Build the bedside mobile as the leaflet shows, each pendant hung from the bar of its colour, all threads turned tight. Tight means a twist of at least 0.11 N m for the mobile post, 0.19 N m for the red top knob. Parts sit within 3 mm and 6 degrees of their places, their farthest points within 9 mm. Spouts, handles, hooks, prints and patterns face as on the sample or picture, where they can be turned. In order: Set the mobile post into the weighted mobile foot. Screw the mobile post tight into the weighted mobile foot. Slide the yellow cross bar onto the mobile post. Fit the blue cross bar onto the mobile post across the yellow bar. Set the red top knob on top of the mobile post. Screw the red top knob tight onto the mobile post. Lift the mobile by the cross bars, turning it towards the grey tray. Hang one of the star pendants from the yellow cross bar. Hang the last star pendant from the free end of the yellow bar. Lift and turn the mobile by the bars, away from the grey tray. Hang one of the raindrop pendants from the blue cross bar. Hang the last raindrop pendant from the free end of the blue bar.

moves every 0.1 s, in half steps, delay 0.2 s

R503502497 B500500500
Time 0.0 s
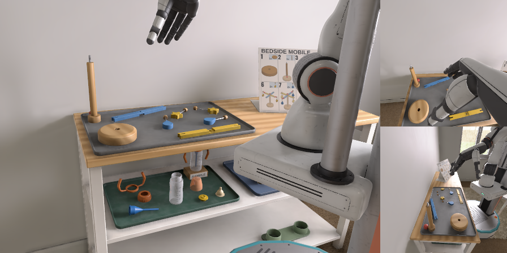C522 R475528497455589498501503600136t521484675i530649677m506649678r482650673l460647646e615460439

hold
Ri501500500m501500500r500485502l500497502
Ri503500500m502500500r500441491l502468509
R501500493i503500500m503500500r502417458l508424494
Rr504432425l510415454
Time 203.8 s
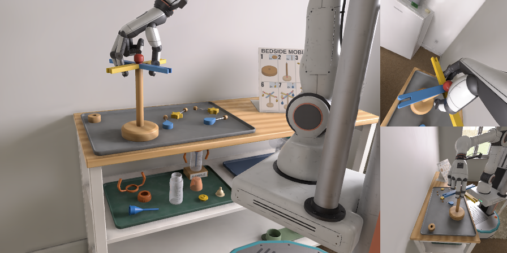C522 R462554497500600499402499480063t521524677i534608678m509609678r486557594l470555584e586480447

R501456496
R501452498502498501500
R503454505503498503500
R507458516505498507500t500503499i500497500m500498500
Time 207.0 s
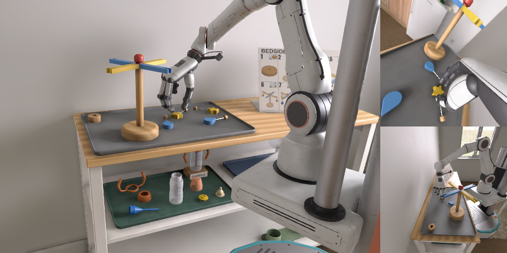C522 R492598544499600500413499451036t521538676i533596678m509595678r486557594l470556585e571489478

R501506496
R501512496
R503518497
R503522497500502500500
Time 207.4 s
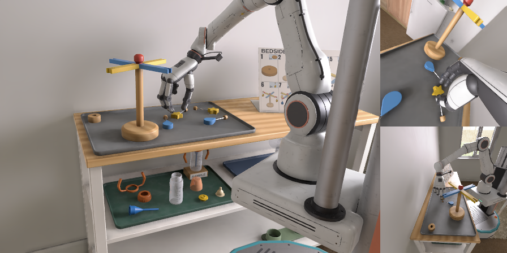C522 R492598544499600500413499451036t521538676i533596678m509595678r486557594l470556585e571489478

R501522498t500503500i500498500m500497500
R500516497t500505500i500496500m500495500
R501508496i500496500m500495500
R503502497t500504500i500496500m500495500
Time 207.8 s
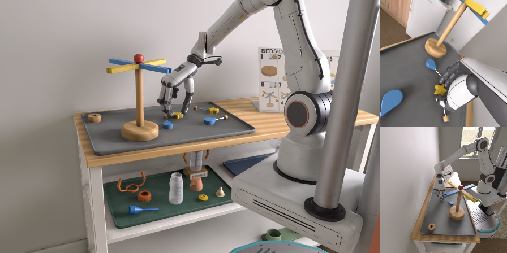C522 R492603544499600499412499452036t521538676i533595678m509595678r486557594l470556585e570490480

Rt500499500i500496500m500495500
Ri500495500m500495500
Ri500495500m500498500
Ri500495500m500500499
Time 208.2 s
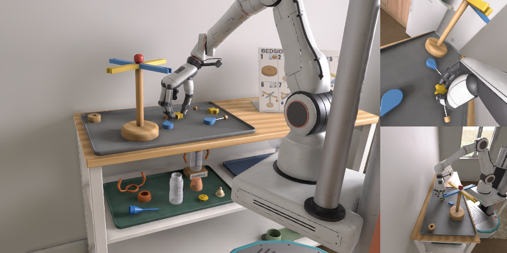C522 R492604544499600499412499452027t521542677i534591678m509589678r486557594l470556585e570490480

Ri500494500
Ri500493500
Ri500492499
Ri499491499
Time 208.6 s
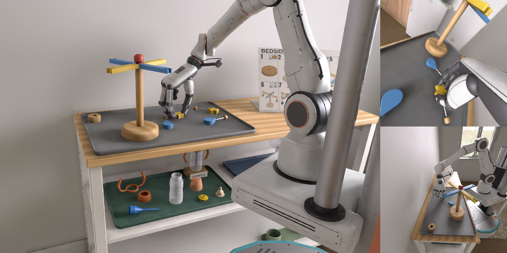C522 R492604544499600499412499452026t521540677i534586679m509588678r486557594l470556585e570490480

Rt501503500i499496499
Rt501508499i498495498m500498500r500500499l501500499
Rt502514497i498494497m500496499r500500496l501500496
R501500498t502515496i498492497m500495498
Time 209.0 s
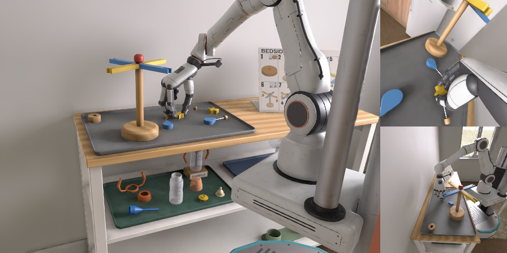C522 R492604544499600499412499452025t521538677i535582679m509588677r486557594l470556585e570490480

Rt502512497m500497498r500500496l501501496
Rt501509498i499492498m500498499r500500496l501501496
Rr500500496
R503498497r500501496l500501497
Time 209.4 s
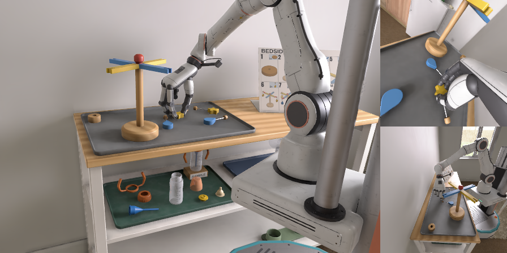C522 R492604545499600499412499452022t521541676i534583679m509586677r486557589l470556580e570490480

R503492497i498492497r500501496l500501497
R498484496501500498500
R490472497t502509498r499501496l500501497
R471466494505504497500
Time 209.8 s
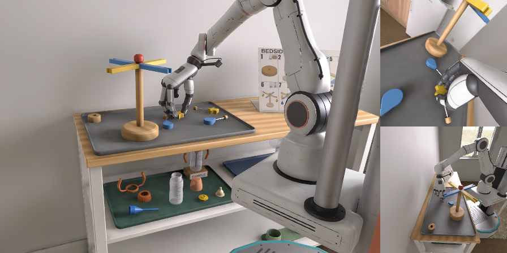C522 R492604545499600499412499452022t520541676i535583679m509586677r486557584l470558576e570490480

R450464492512506492500
R428468486516508487500t502510498r500502499l500501499
R408472485519510487500
R395474482523510485500t503511497i498491497m500497499r500502499
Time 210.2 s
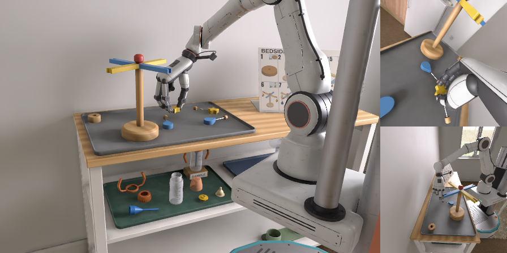C522 R486597544503600504411504454022t520541676i535583679m509586677r486558581l469559573e569489477

R392474482523510485500t503512497r499502499
R390476481524510487500t503513497i497490497
R394478484524510487500m500497499
R396478481524510487500
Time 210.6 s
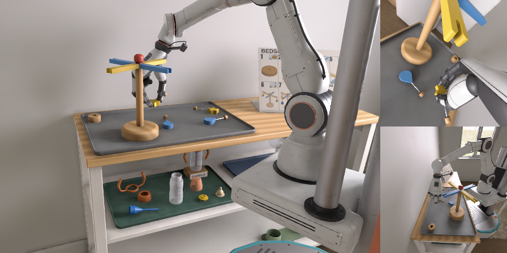C522 R465591542516597517410522463022t521541676i535583679m509586677r486560580l469560572e560490474

R396478478524510484500
R408484470524510484500
R428498458524508481500
R444504445525504479500
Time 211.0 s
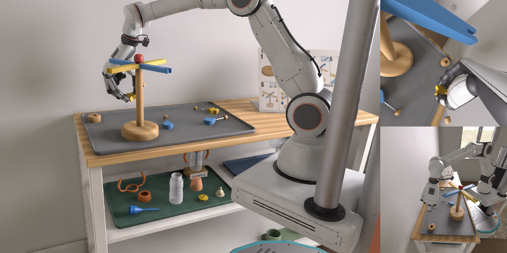C522 R443586540530590531411538475022t521541676i534583679m509586677r485561579l469560572e544498473

R457504436526500478500
R469500425528500476500
R486508410527498473500t502511498i498490497
R504512399526496472500t502512497
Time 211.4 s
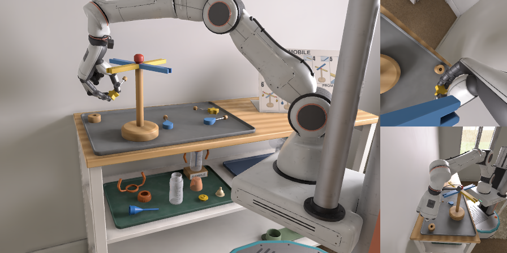C522 R428582532543578545417553487022t521541676i534583679m509586677r485561579l469560572e529509468

R516512391526494472500
R524516387527494471500t502513497
R527518384529492469500
R530518384529492469500
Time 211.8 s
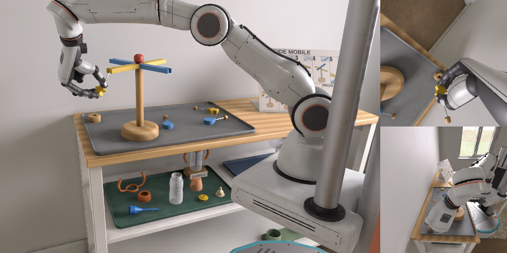C522 R423575513551562560424565498022t521541676i534583679m509586677r485561579l469560572e521515456

R531516388527494471500
R536512397529496472500
R545512402529496472500
R555512416527496473500
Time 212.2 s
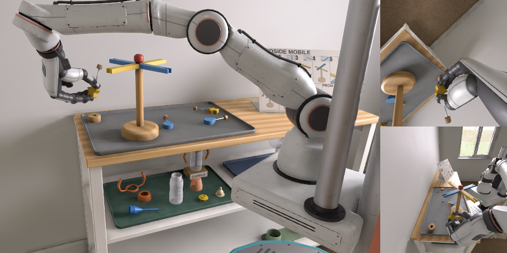C522 R424571491555540573434574509022t521541676i534583679m509586677r485561579l469560572e517519442

R560508428526498478500
R559504439525498482500
R551498452522500487500
R541498469513502490500
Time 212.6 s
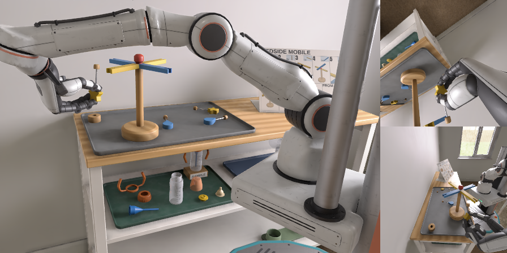C522 R432569473556516581445580523022t521541676i534583679m509586677r485561579l469560572e518519430

R531500484508502494500
R521502494
R511504496503502497500
Rt502510498i498491497m500498499
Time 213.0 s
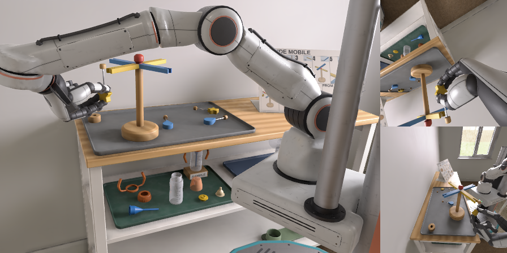C522 R440567466556502583449580532022t521541676i534583679m509586677r485561579l469560572e521516426

Rt502508498i498492497
hold
R506502502t502509498m500499500
R509500505499500502500
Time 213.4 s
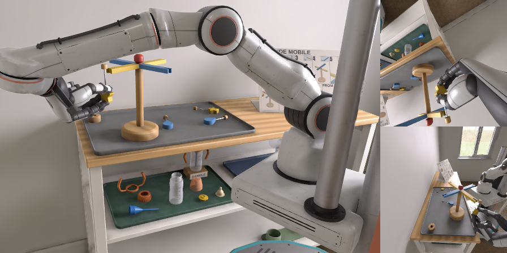C522 R441567465557501582450580533022t521541676i534583679m509586677r485561579l469560572e521516425

R512498510497500503500
R514496514497502503500
R517498517
R519502518
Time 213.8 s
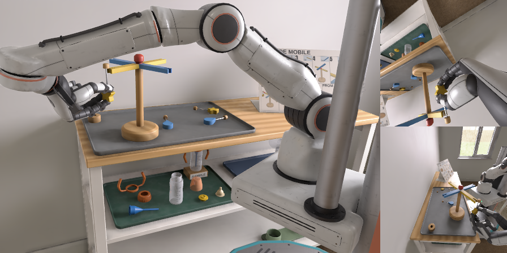C522 R442567467557502582450580533023t521541676i534583679m509586677r485561579l469560572e522514426

R515504513
R509504508
R506504502
R504504498
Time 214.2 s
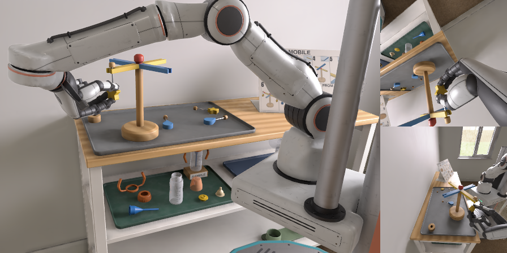C522 R445567471557503582449580533023t521541676i534583679m509586677r485561579l469560572e524511428

R503504497
hold
hold
hold
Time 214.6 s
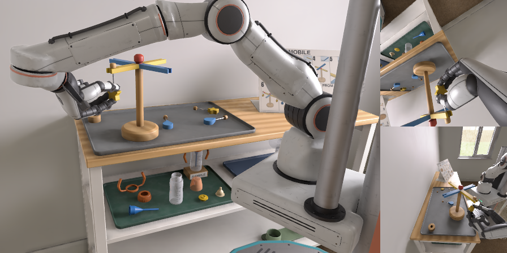C522 R445568472557503582449580533023t521541676i534583679m509586677r485561579l469560572e525511429

R505502497
R505504497
R503504497
hold
Rt503511498
Rt503512497i498491497m500498499
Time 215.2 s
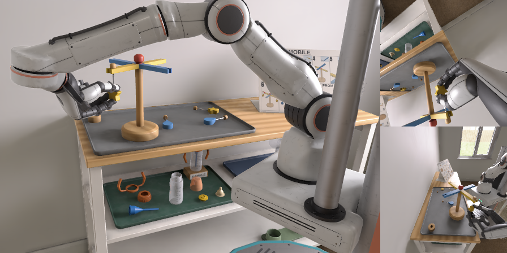C522 R445568472557503582449580533022t520541676i534583679m509586677r485561579l469560572e525511429

Rt503514497m500497499
Rt502510498i499494498m500498499
Rt501503500i500498500m500499500
Rt500499500i500501500m500501500
Rt500499500i500502500m500502500
Rt500498499i499502499m500503500
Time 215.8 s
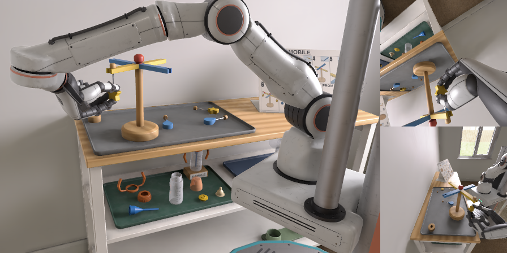C522 R445568472557503582449580533023t520540677i535583679m509586677r485561579l469560572e525511429

Rt500498500i500503500m500504501
Rt501495500i500508500m500507501r500499502l500499502
Rt501490500i500517500m500512500r500498506l501497504
Ri499515499m500512500r500498504l501497508
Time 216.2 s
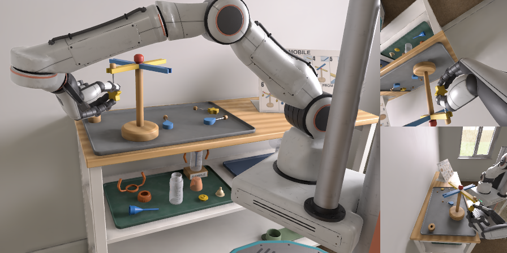C522 R445568472557503582449580533029t520537676i534585678m509589677r485561579l469560572e524511429

Rt501496500r500498508l501499504
Rt500501500r500499507l501500502
Rt500502500r500499506l501500502
hold
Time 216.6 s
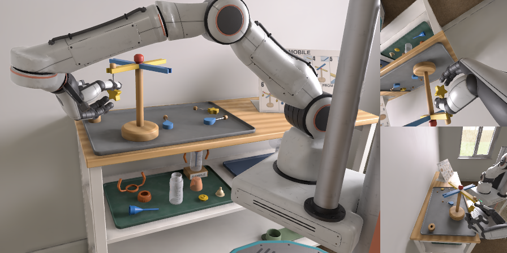C522 R445568472557503582449580533053t521528676i533602678m509602678r486558586l469557579e524511429

Rr500500503l500500502
Rl500500502
Rl500500502
Rl501500502
hold
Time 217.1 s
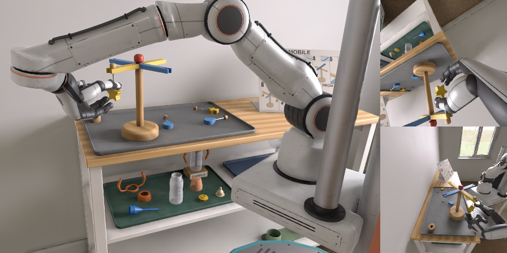C522 R445568472557503582449580533052t521530676i533603678m509603678r486557593l469556582e524511429

Rl501499501
Rl501499501
R504502498
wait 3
R501502493
R499500486
R494498476
R490494468t500503500i500498500m500497500
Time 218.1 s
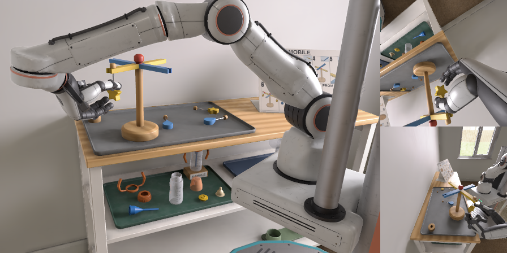C522 R445568471557503582449580533052t521530676i533603678m509603678r486557594l470555584e524511429

R492486462500502506500t500505500i500496500m500495500
R503472459501506511500
R520452457501510517500t500504500i500496500m500496500
R536438457502514523500t500499500i500501500m500499500
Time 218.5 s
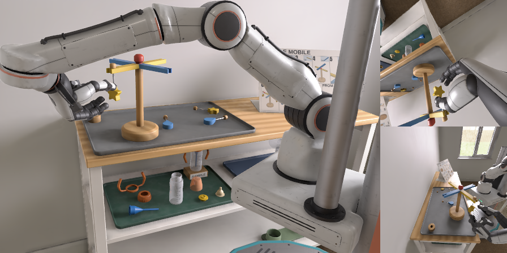C522 R442566465558504582448579533046t521533676i533601678m509600678r486557594l470555584e523514426

R548428465502516525500t500504500i500499500m500498500r500500498l500500499
R556424471502520528500t500501500i500499500r500499500l500500501
R558428484501522530500t500502500i500499500r500500499l500500501
R558438499502522528500t500506499i500496500m500496499r500501498l501500498
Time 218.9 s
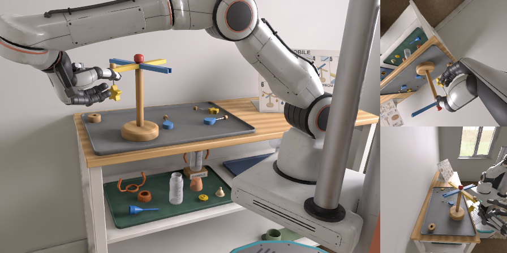C522 R449554457563513576440570539041t521535676i533599678m509597678r486557594l470555584e529507424

R560448516501524527500t499500500i500501500m501500500r500500501l501500500
R560458532501526524500t500504500i500498500m500498500r500500499l500500499
R560466550501526524500t500497500i501500500m500502500r500500502l500500501
R563472565499526526500t500498500i500499500m500501500r500500501
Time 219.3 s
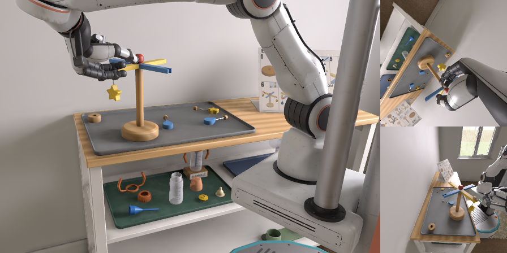C522 R462541457570528566433555549034t521540676i533596678m509594677r486557592l470555583e542496428

R564480577498528524500
R563484584499528523500
R563488587499526523500
R564490588498526524500
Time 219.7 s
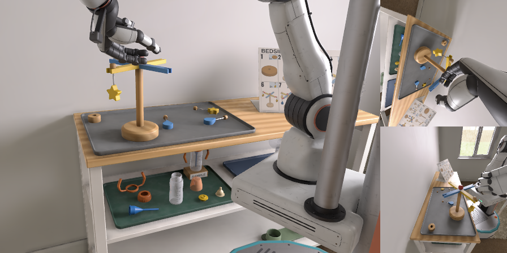C522 R475535470575542550434543562037t521538676i534596678m509595677r486557594l470555584e555487436

R564500588499526526500
R560510584499526526500
R555520580501524527500
R554528579501524527500
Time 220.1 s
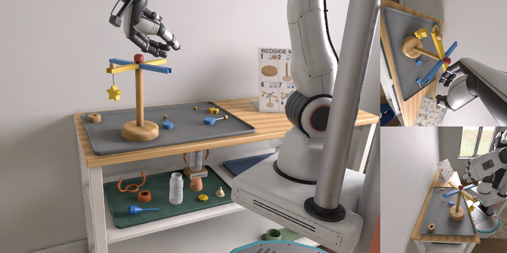C522 R488535489575557534442533574037t521537676i533596678m509595677r486557594l470555584e570482443

R554540576502522528500
R549548572502522528500
R547558571502522528500
R546566573504522529500
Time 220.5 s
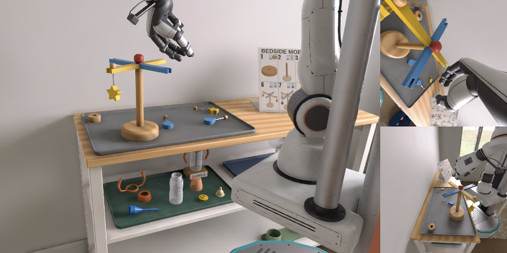C522 R499542506568571520451523584037t521537676i533596678m509595677r486557594l470555584e583480445

R547568568504522529500
R549570570503522531500
R547568571506522531500
R546566567506522531500
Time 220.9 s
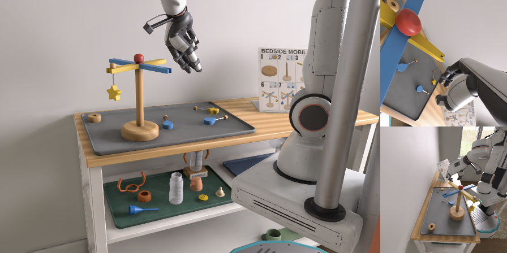C522 R507556521555583509464514592037t521537676i533596678m509595677r486557594l470555584e590480444

R547570568504522529500
R549570570504522529500
R550572571506522531500
R548570567506522531500
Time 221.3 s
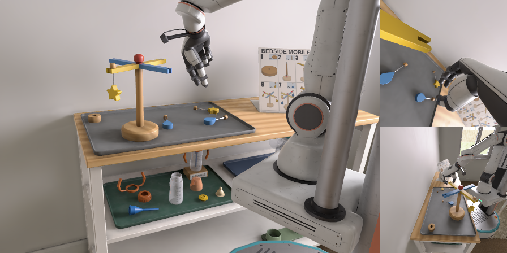C522 R516571536536593502478507597037t521537676i533596678m509595677r486557594l470555584e593480442

R548570564505522528500
R547566563505522525500
R542558553505518522500
R533546541505514519500
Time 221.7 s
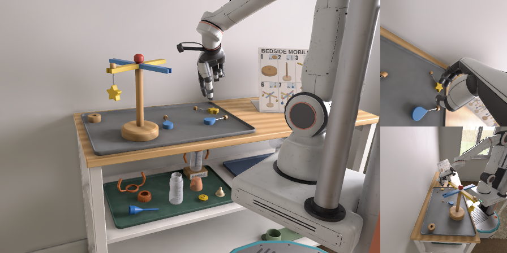C522 R524587551515599499494502600037t521537676i533596678m509595677r486557594l470555584e591480443

R524532528504510514500
R516518516504508508500
R509508505
hold
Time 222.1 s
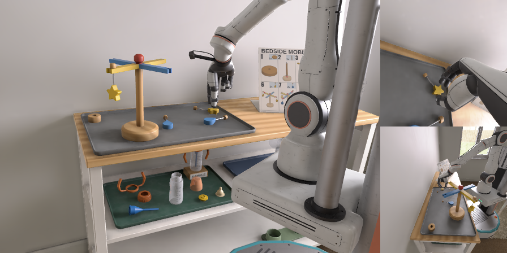C522 R530597561501600499505501600037t521537676i533596678m509595677r486557594l470555584e588480448

R503500497
hold
hold
hold
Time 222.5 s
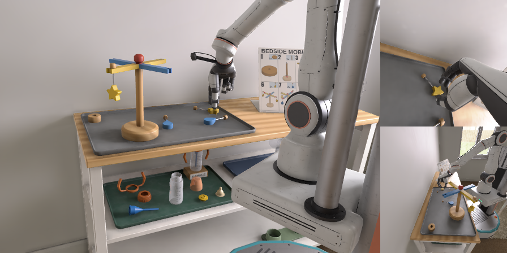C522 R530598562500600500507500600037t521537676i533596678m509595677r486557594l470555584e587480449

hold
R503496497
hold
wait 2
R501502498
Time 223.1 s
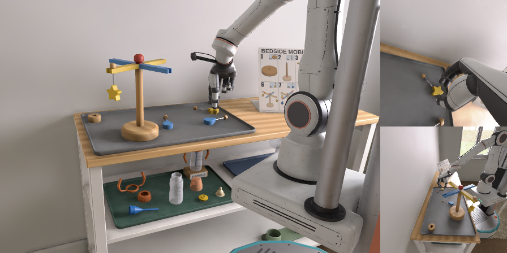C522 R531598562500600500507500600037t521537676i533596678m509595677r486557594l470555584e587480449

R500506497
R501512496
R501518496
R501522496
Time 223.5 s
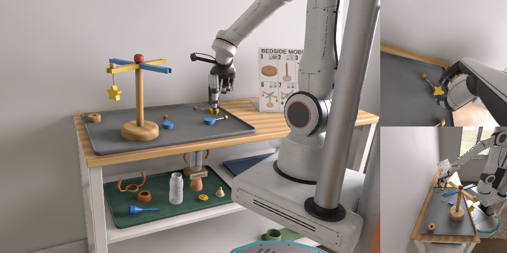C522 R530600562500600500507500600037t521537676i533596678m509595677r486557594l470555584e587480450

R500520497t500502500i500498500m500498500
R503514497t500504500i500496500m500496500
R503508497i500496500m500496500
Rt500504500i500496500m500496500
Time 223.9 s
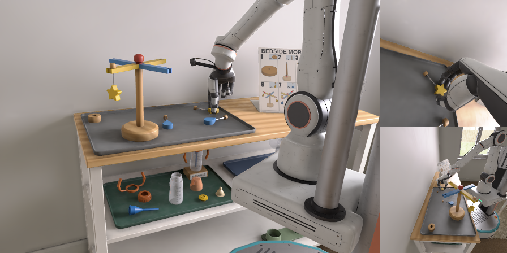C522 R530604562500600500507500600035t521538676i533595678m509594678r486557594l470555584e586480451

Rt500503500i500496500m500496500
Rt500499500i500496500m500496500
Rt500498500i500495500m500495500
Ri500495500m500495500
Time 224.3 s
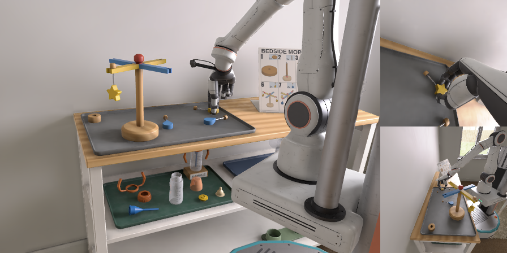C522 R530605562500600500507500600027t521541677i534590678m509589678r486557594l470555584e585480452

Ri500495500m500495500
Ri500494500m500500499
Ri500493500
Ri500493500m500501500
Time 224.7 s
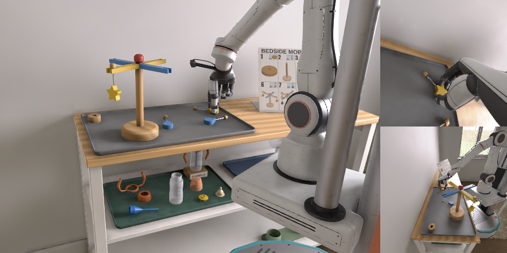C522 R530604562500600500507500600026t521538677i534585679m509585678r486557594l470555584e585480452

Ri499491499
Rt500503499i499495498
Rt501509499i498494498m500498499r500500499l501500499
Rt502515497i498494497m499496498r500500496l501500496
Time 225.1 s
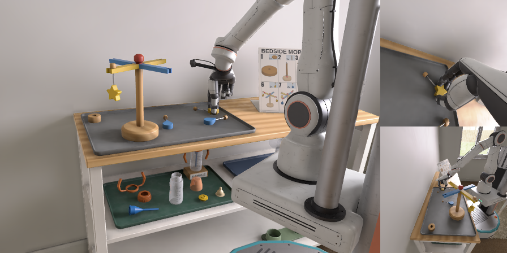C522 R530604562500600500507500600025t521537677i535581680m509586678r486557594l470555584e585480452

Rt502516497i498492497m499495498
Rt502511498i498492497m500497499r500500496l501501496
Rm500498499r500500496l501501496
R503494497r500500496
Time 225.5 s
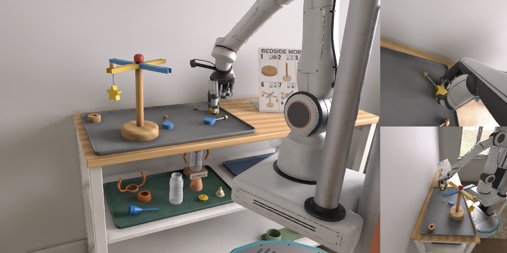C522 R530605562500600500507500600022t520540677i535582679m508585677r486557590l470556581e585480452

R503488497m500499499r500501496l500501497
R500478497499498502500r500501496l500501497
R497470495499496504500
R490464487497494510500r499501496l500501497
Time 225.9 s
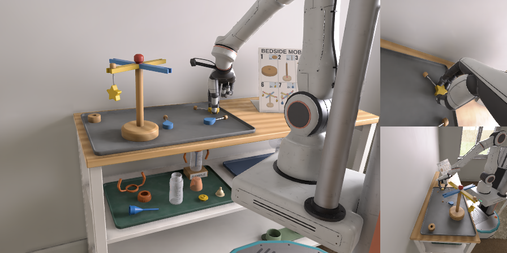C522 R530603562500600500507500600022t520540677i534582679m509585677r486557585l470557576e586480451

R484460482493490515500
R478462479492486519500
R474466478491486524500t502512497i498490497m500498500r500502499l500501499
R474468475489486525500t502514497i498489497
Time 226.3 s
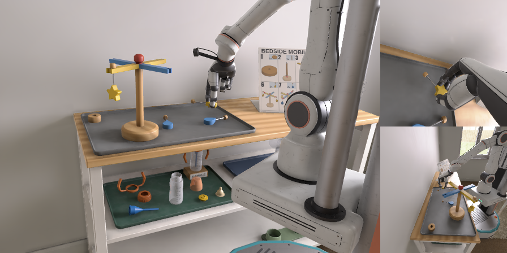C522 R527595559491600496500504600022t520540677i534582679m509585677r486558581l469558573e589480446

R474470475489484525500m500497499r500502499
R474470475489482525500i497489496r499502499
R471468476488482527500
R469468474487482528500t503513497
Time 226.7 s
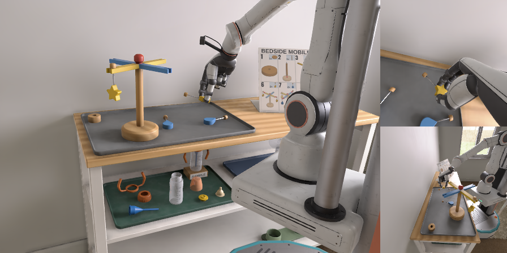C522 R519589554476596487488510599022t520541677i535582680m509585677r486560580l469559572e592480441

R468468473487482531500
R466470472487482531500
R466470472487482531500
R468472473486482530500
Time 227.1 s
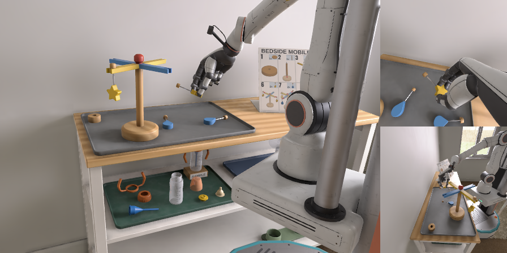C522 R511582548459588475472514595022t520540677i534582679m509585677r485561579l469559572e592480440

R469474474487480531500
R471478476487480531500
R475484477487482531500
R477486478489482532500
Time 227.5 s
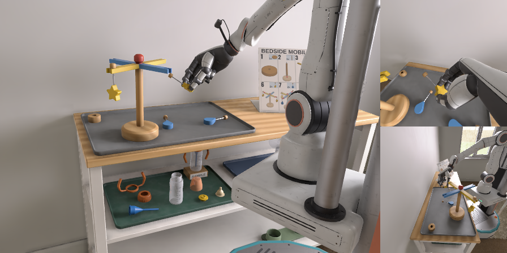C522 R502575543446575461456514588022t520540677i534582679m509585677r485561579l469559572e590480444

R477488481489482532500
R480492483489482532500
R482496485490482531500
R483498486490484531500
